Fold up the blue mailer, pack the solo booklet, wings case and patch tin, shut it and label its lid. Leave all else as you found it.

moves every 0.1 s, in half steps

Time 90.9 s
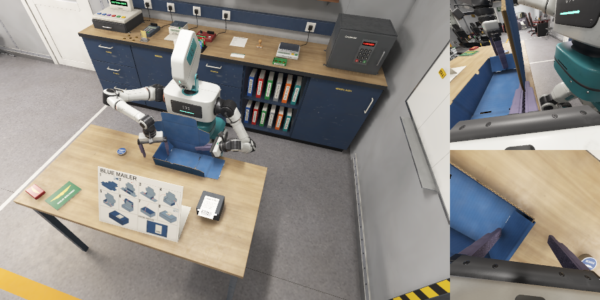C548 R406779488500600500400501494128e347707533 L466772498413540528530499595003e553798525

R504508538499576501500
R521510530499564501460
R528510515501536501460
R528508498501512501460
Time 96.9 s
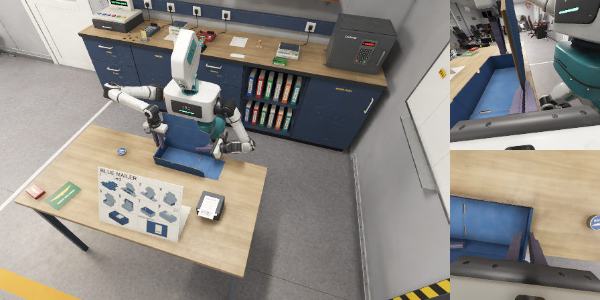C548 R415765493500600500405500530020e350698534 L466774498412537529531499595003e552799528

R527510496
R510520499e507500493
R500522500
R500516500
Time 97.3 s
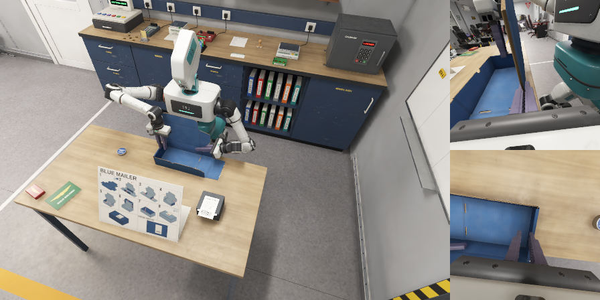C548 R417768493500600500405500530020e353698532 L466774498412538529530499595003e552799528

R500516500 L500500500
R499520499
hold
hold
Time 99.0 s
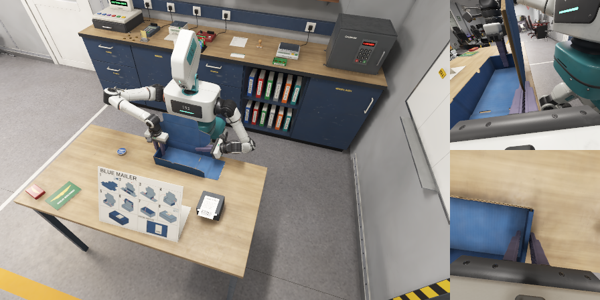C548 R412781493500600500405500531024e349705532 L466774498412537529531499595003e552799528

R500506497
R499510496
hold
hold
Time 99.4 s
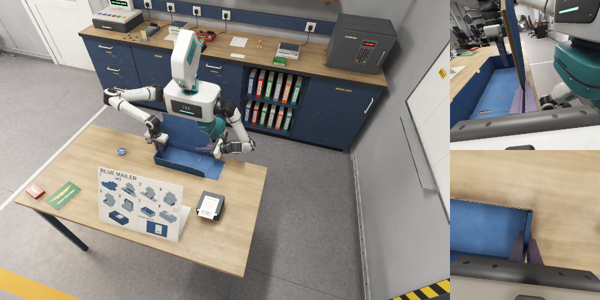C548 R412783492500600501405500530009e349706532 L467774498412537529530499595003e552799528

R503506500
R501512499
R501518499500500500496
R500524500e501502499
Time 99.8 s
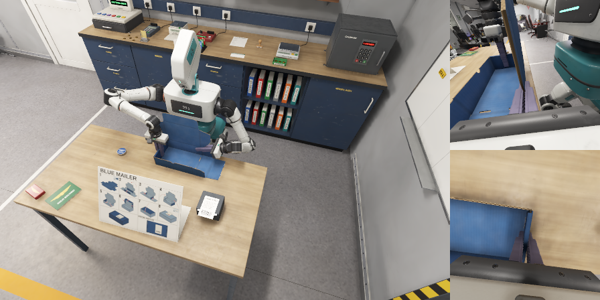C548 R412783492500600500405500530009e349706531 L467774498412538529530499595003e552799528

R500526500
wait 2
L501498499501500501527
L503496497
L507494496
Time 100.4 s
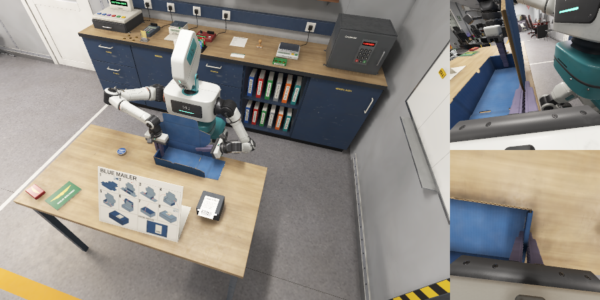C548 R412783492500600500405500530009e349705532 L467774498412538528530499595003e552799528

L517494492501502501540
L548498478500500497540e545470498
L574508464497500486528e571450493
L567514469489500469500e584424475
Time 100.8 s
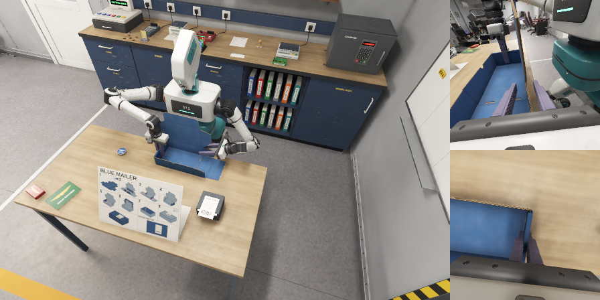C548 R412783492500600499405500530009e349705532 L476775494414542528530499595045e561793527

R499524501 L546516478484500454500e576412452
L533516482484498449500
L526516478487498455500
L511512462498500469500
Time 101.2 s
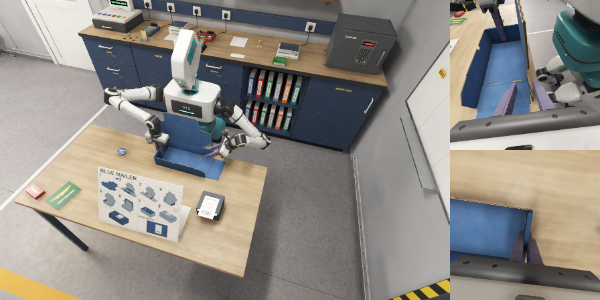C548 R412783492500600500405500530009e349705531 L485778489434572521530499596045e573775515

L492506446509500480500
L477504450514502480500
L471506461513502473500
L462506470513504468500
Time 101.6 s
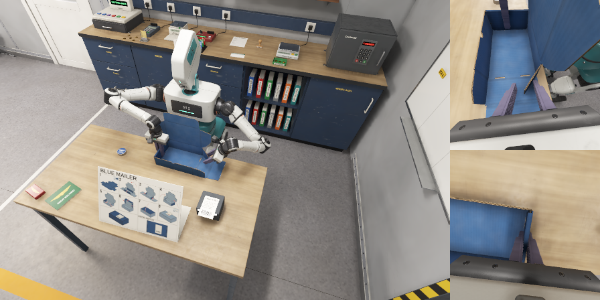C548 R412783492500600499405500531009e349705531 L481779480448580529530485594045e566767498

L452506479513506462500e408472405
L446506491513508459500e410452412
L446506505512510458500e408448425
L450506520511512459500e412450441
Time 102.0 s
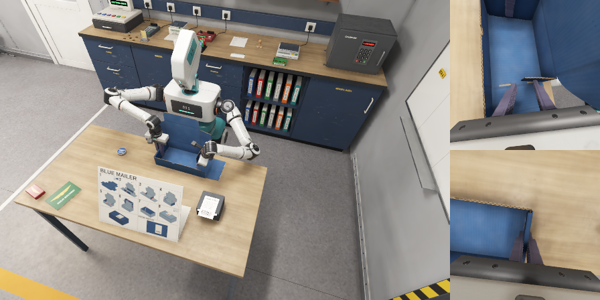C548 R412783492500600499405500531009e349705531 L471780478476588541529466589045e546758478

L454506533508512465500e420450455
L465504545505510473500e443452469
L478502555502504484500e476458484
L485482537496502496500e497442489
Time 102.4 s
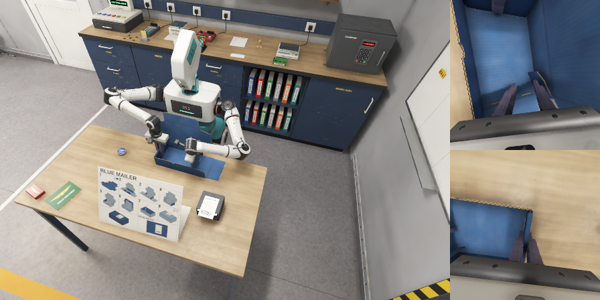C548 R412783492500600499405500531009e349705531 L464781486498589546527457586045e533748471

L486442486487500504500e510406490
Re499510496 L491418442480498511500e521386499
L506424417473498515500e539396512
L523444406469500516500e549436519
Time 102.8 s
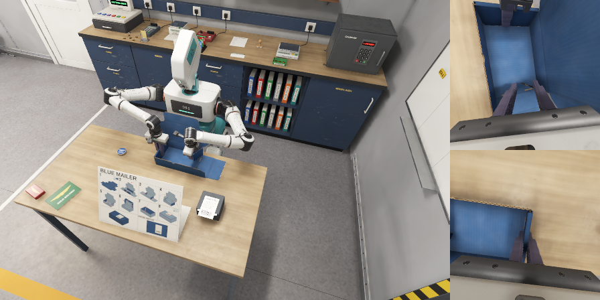C548 R412783492500600499405500530009e349705532 L462769481494594535528468591045e537727471

L537464400464498518500e559474524
L544490402469498516500e563500525
L547522413476500512500
L536554437483500508500
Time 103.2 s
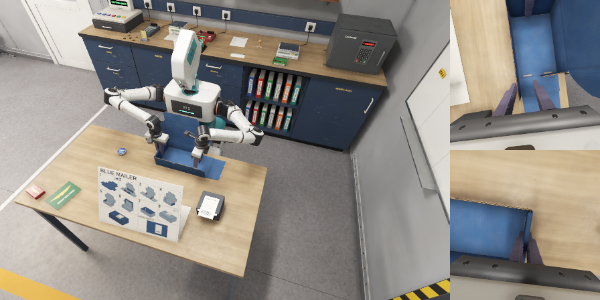C548 R412783492500600499405500530009e349705532 L472764459481598510530496595045e550725476

L519582471
L510580502
L518546530
L522512548
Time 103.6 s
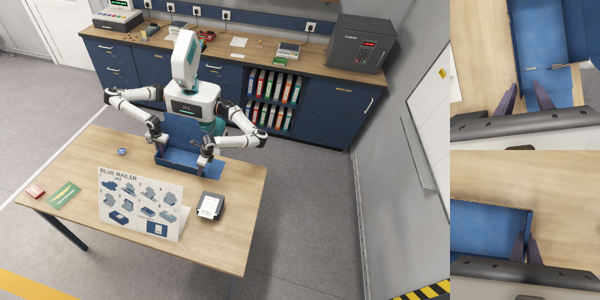C548 R412783492500600499405500530009e349705532 L476778458480598506530500595045e557732480

L513498557500500497500
L498498558503500494500
L479498556503500494500
L462500547503500494500
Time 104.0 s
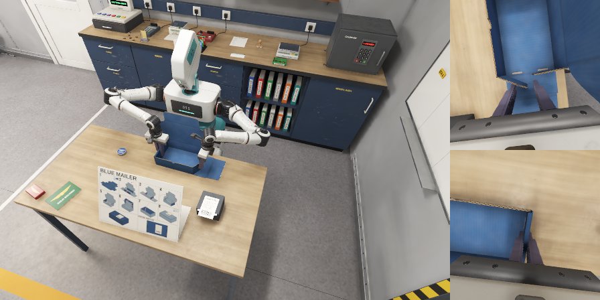C548 R412783492500600499405500530009e349705531 L476778470482598506529499596045e559731481

L450500535503500494500
L442500517503500494500e437488466
L439500500501502496500e434486469
L441502482501502496500
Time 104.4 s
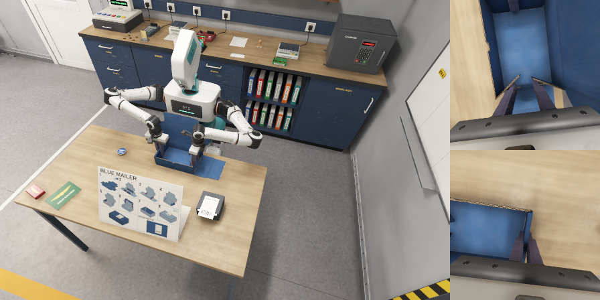C548 R412783492500600499405500530009e349705531 L466777475486599507529497596045e546729474

L448504467
L461504465
L481502480
L492502491
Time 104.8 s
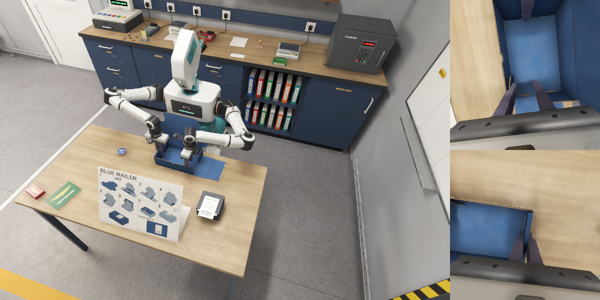C548 R412783492500600499405500531009e349705531 L457778470488599508530496595045e537728471

hold
hold
L499494499499498501500
L505460514503488503500
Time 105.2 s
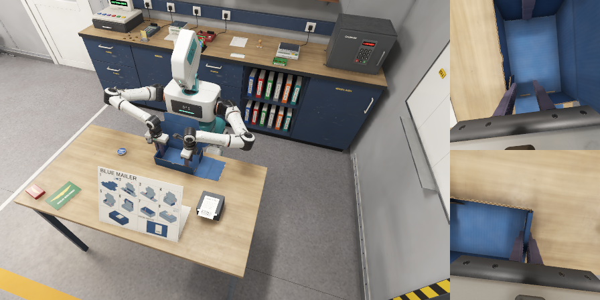C548 R412783492500600499405500531009e349705531 L456777470488599508529496596045e537728471

L518426527510474504460
L539432520515462505460
L559460504521456505460
L581484489524450505500
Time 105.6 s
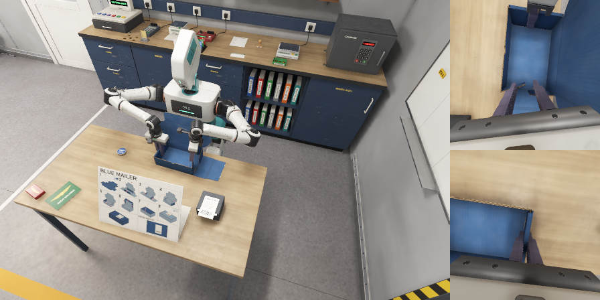C548 R412783492500600499405500531009e349705531 L462765474483598512508489599045e546724474

L592498478525446506465
L597506473525446506500
L597506473524446505500
R497522503500498497500 L597506473524446505500
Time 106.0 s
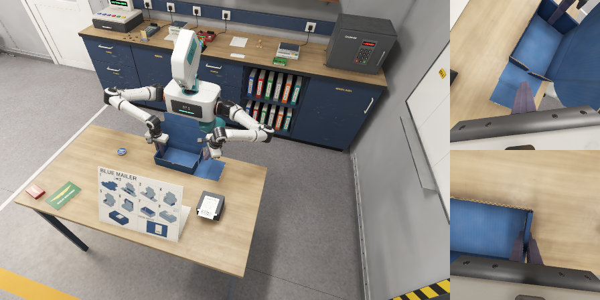C548 R412783492500600499405500531009e349705532 L482764469471593521470470591000e567729487

R497522503500498494500 L595508472524446505500
R497522503499498493500 L590512475524446505500
R497522503499498493500 L582518476524446505500
R497522503499498493500 L567538480523448503500
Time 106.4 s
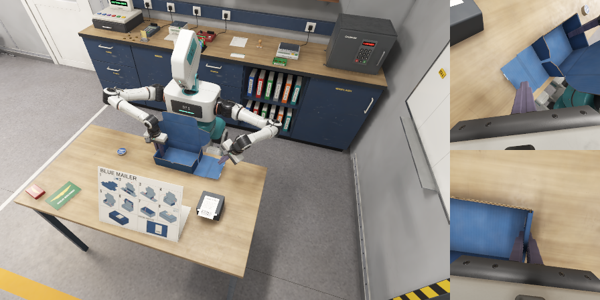C548 R412783492505600498405505531009e346706534 L505767463455587522436452561000e581732503

R499522501499498493500 L548560487521452502500
L530580491520456503500
L511586495517460503500
L479556504510474502500
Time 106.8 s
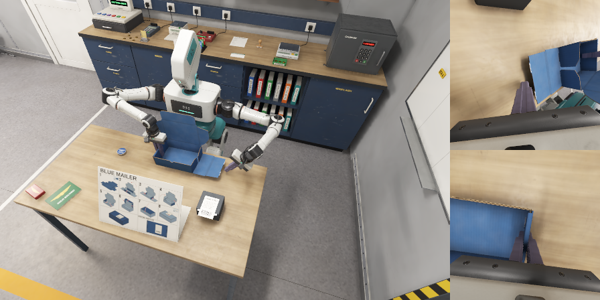C548 R412783492508600497405508531009e344707535 L512782462446582518423443528000e586733513

L452516513
R500522503503498503500 L456484512
R500522503504498507500 L473466507
R500522503505498511500 L470452507
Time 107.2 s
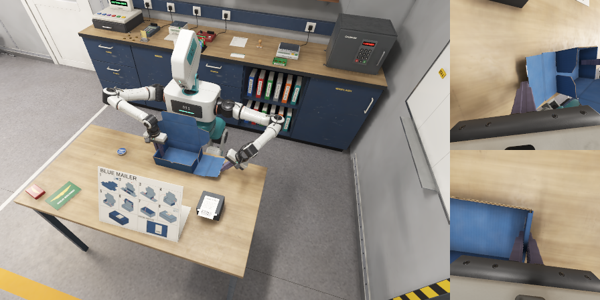C548 R412783492506600497405506531009e346706534 L505782464446582517421443524000e586733512

R500522503504498510500 L462450509
L455456513500500503500
L447462515501500504500
L443472516504500507500
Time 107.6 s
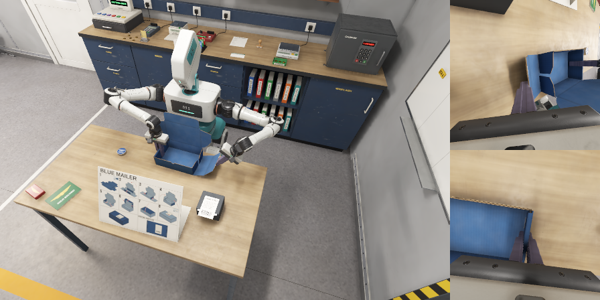C548 R412783492500600499405500531009e349705532 L497772466445582516422442524000e584733508

Re500508497 L443478516503500509500e489494480
L447482515500500503500e486490477
L452484513497500494500
L452486513495500480500
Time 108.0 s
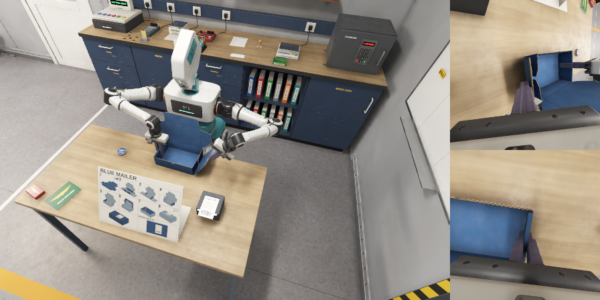C548 R412783492500600499405500531009e349705532 L485766470444581517423441524000e580731503

L452482513491500470500
L453480512489500466500
L456484512491500467500
L472492505495500480500
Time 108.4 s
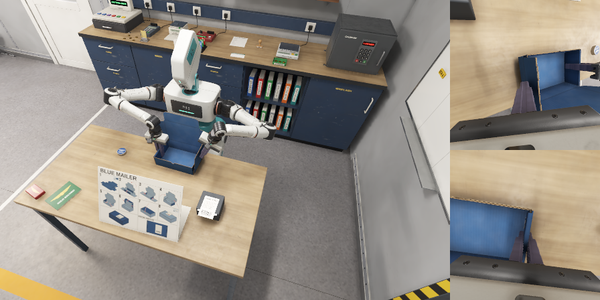C548 R412783492500600499405501531009e349705532 L476763473462592512412460527000e566726487

hold
hold
hold
hold
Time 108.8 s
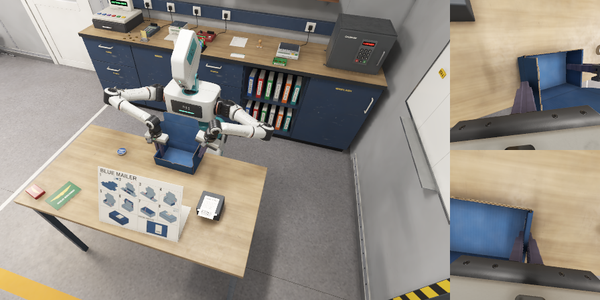C548 R412783492500600499405501531009e349705532 L474762473467594510410466528000e564725485

hold
L496502499
hold
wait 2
L486500497496504487512
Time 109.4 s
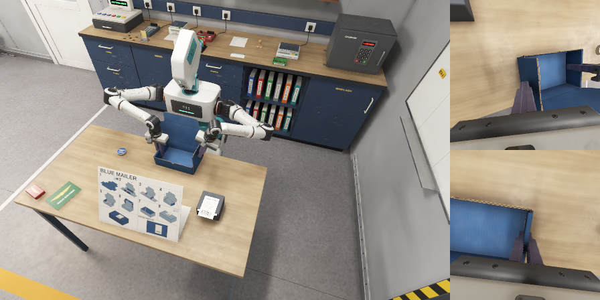C548 R412783492500600499405501531009e349705532 L474762473467594510410466528000e564725485

L476498495492506474536
L477502497491504470500e430462462
L487510498491500473540
L490516498489500477540
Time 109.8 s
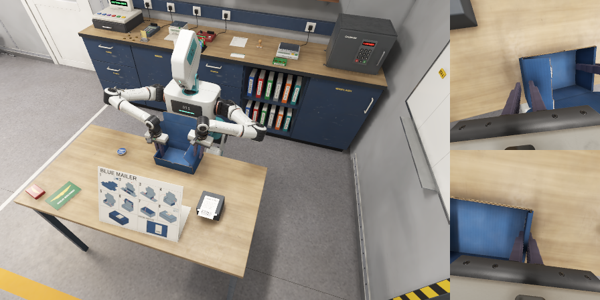C548 R412783492501600499405501531009e348705532 L471763473485599506407484532022e551718477

L484518501492500480531
L479526507495500483500
L474532508496500490496
L480536505499500496500
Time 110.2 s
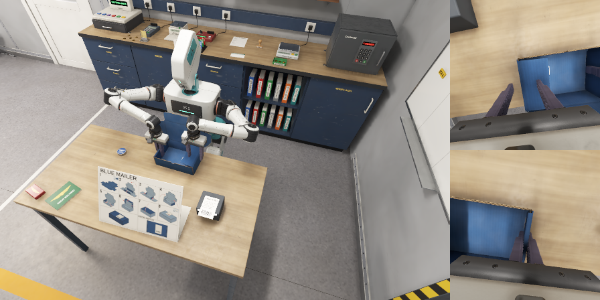C548 R412783492500600499405500531009e349705532 L467768474499600500405499532064e541716473

L491536503501500499488
L497536500
L500534500500500500492
L501532499
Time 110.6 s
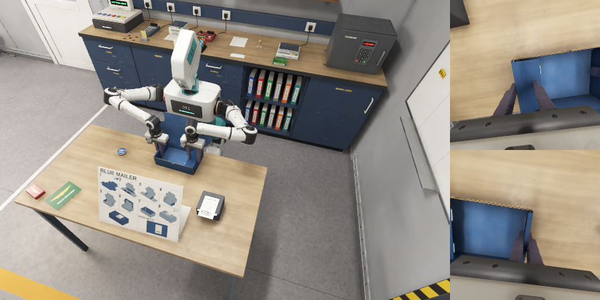C548 R412783492500600499405500531009e349705532 L465775474500600500405500532044e540719472

L506532497500500500493
L506530497
L506528497
L503524497
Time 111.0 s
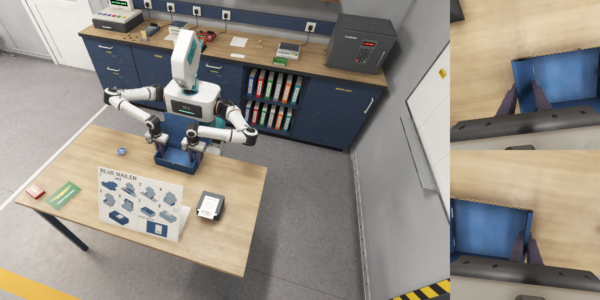C548 R412783492500600499405500531009e349705532 L466780474499600500405500532037e541722472

L500522497501500499494
L501520499
L503516497500502500474
L510508496
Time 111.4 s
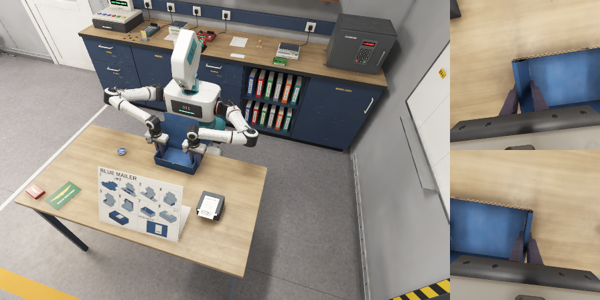C548 R412783492500600499405500531009e349705532 L467783474499600500405499532027e542724473

L514504495
L511504495
L507504496
L499502499
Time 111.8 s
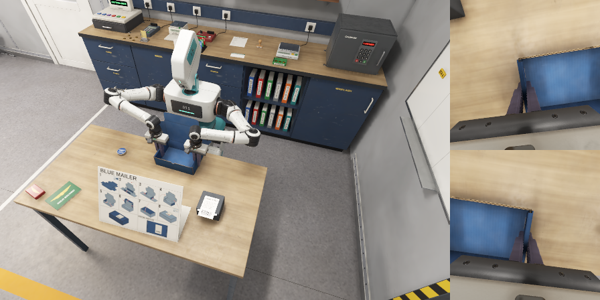C548 R412783492500600499405500531009e349705532 L469783473499600500405499532009e544724473

hold
L497512500500500500497
L497522500500500500497
L497532500
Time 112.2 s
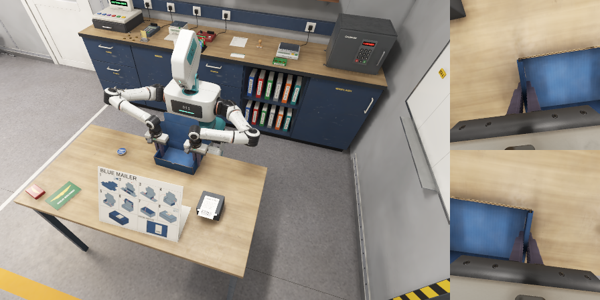C548 R412783492500600499405500531009e349705532 L469783473500600499405500532009e544724473

L497538500
L499534501
hold
hold
L499524501
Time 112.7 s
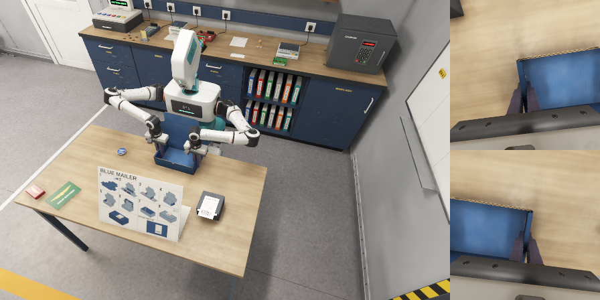C548 R412783492500600499405500531009e349705532 L469785473500600499405500532009e544725473

hold
hold
R499510501503498500515 L497512500503500500515
R500500500 L499502499
R500494500 L499496499
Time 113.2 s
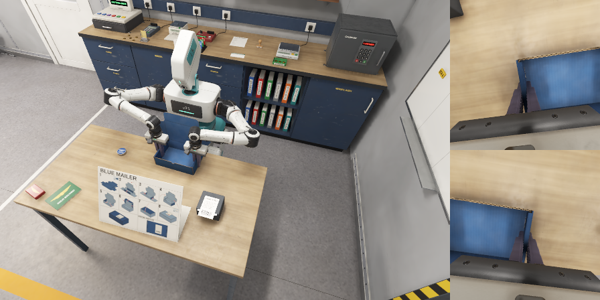C548 R412783492500600500405500531009e349705532 L469785473500600499405500532009e544725473

R500492500 L499492499
R500494500
R500498500
hold
hold
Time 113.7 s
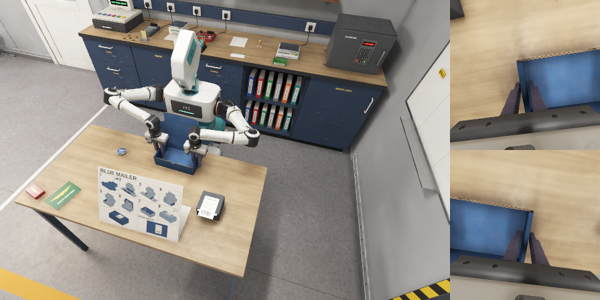C548 R412782492500600500405500530024e349705532 L469784473500600500405500532024e544724473

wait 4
R500502500 L501500501
hold
R500502500
hold
hold
R500468500 L501466501
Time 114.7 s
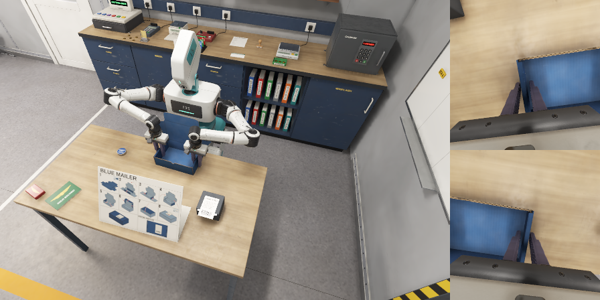C548 R412782492500600500405500530024e349705532 L469784473500600500405500532024e544724473

R500434500 L501428504e496462504
R500420500 L500412506e491452506
R496424499499500501540 L497422506
R471432487494504503540 L480454514501498499500
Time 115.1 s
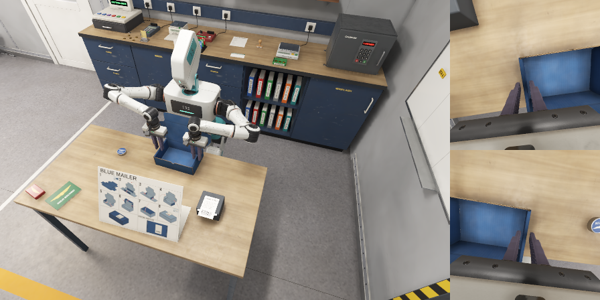C548 R412769492500600500405500530024e350699535 L469769474499600500405500532024e543716474

R440442475493506504540 L466488522
R407468459490508504540 L470512515
R385492447489508505540 L489524505
R375506446489508505540 L500526500
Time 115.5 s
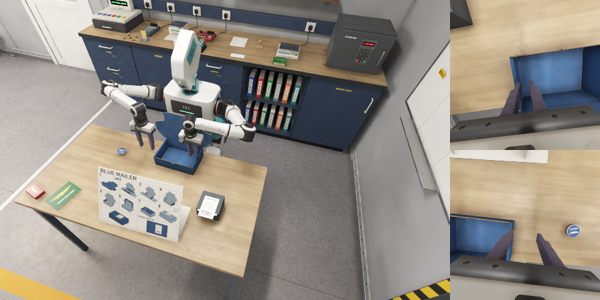C548 R397759485497600493406500535064e343699542 L464767477500600500405500531024e537715473

R374506444489508505540e468520533 L500520500
R372506443490508507534 L500518500
R374506441489508508500 L503514500
R374508444487508507500 L504488499
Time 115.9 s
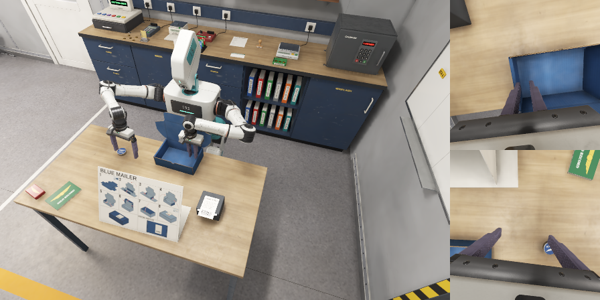C548 R366760472493599485409499541128e337704548 L464769477500600500405500531024e537716472

R374508444487508507500 L509460497501504501506
R375510443487506507500 L523450495499526504500
R376512444487506507500 L541460491497548506500
R375518443487508507500 L553470488497556506500e563496525
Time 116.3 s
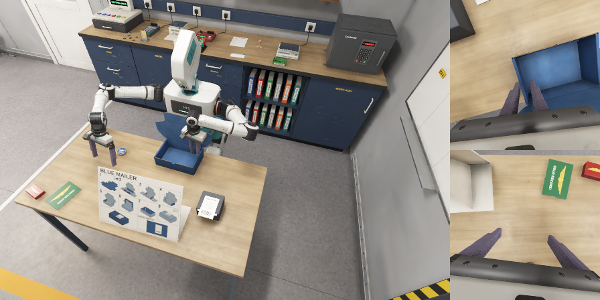C548 R339762460488597477411500546128e335709548 L469760476498600499412499548030e542714475

R374522441487508507500 L554470490497558506500e563490531
R374524441489508508500 L552468491497560506500e559500529
R384524446489508508500 L553470488497560506500e553510526
R428516466 L553470488497560506500
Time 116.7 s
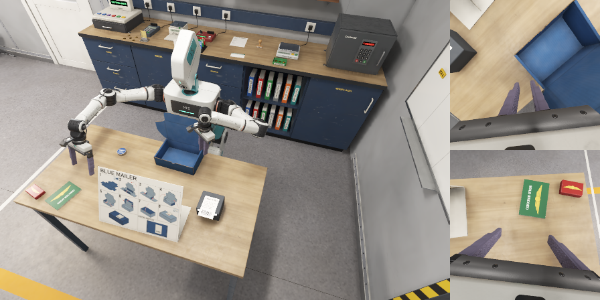C548 R312767448483594471414500551128e338714540 L480754474492600499442497581030e555714481

R473506487 L553470488497560506500e545506529
R497500494497500503500 L554470490497558506500e543500533
L552470491497558506500e538502530
L551470490497560506500
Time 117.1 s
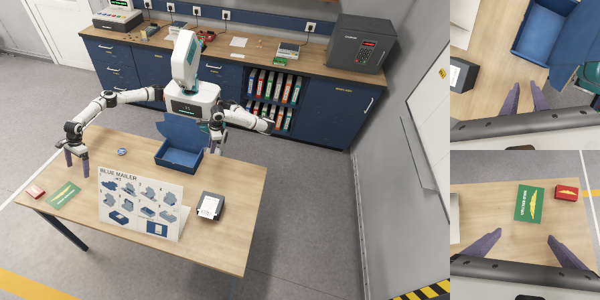C548 R309767446482594470414500551128e339715539 L492747471487599501483497598030e565715488

L553470488497560506500e528506523
L554470490497560506500e526502524
L550470491497554506500e519498520
L528482495497534503500e511500512
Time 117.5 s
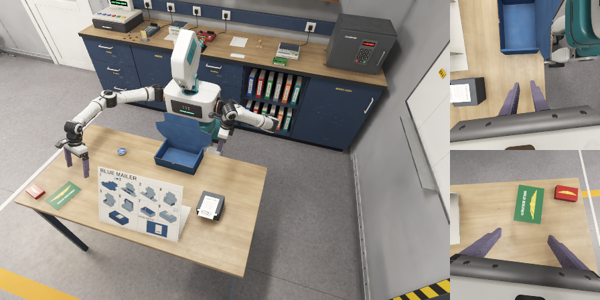C548 R309767446481593469414500551128e339714539 L503740469483598505526500597030e571716493

L509496497e501494504
R500500500 Le500500500
L500500500501500499500
hold
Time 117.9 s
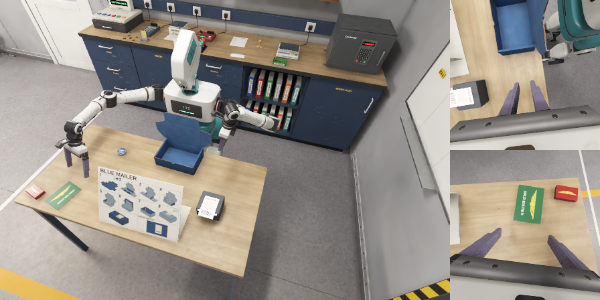C548 R309767446481593469414500551128e339715539 L504740469483598506531500595030e571716493

hold
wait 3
R501498499
hold
hold
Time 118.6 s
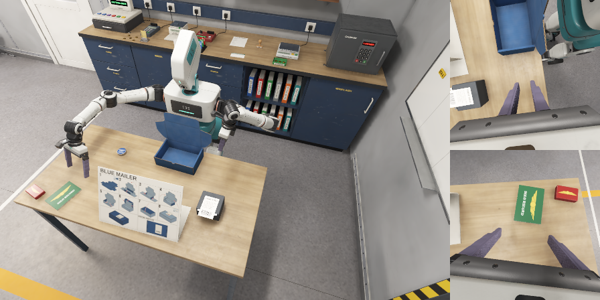C548 R309767446482593469414500551128e339714539 L504740469484598506531500595030e571716493

hold
R497500503
R496500504 B500500502
R496500504 L503500500 B500500504
R497500506500502500500 L507500502500498500500 B501500506
